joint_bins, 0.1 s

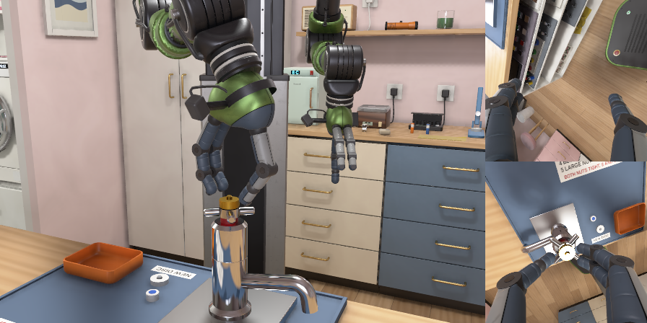R joints -19 36 61 18 -71 144, 665 5 201, -9 -12 -99, -59 -80 15, 32, tips 0 -25 145, 12 24 147, -12 24 147. L joints 0 -39 129 0 -104 0, 254 220 121, 44 0 -90, -90 0 -44, 126, tips 0 75 145, 12 -74 147, -12 -74 147. Torso joints 816. Base. Camera 1268 41 375, -97 -3 -22, -3 100 0

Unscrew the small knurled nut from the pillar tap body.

127 127 129 111 134 165 65 128 128 128 128 128 128 128 128 128 128 128 128 128 128 128 255 128 128 128 128 128 128 128 128 128 128 128 128 128
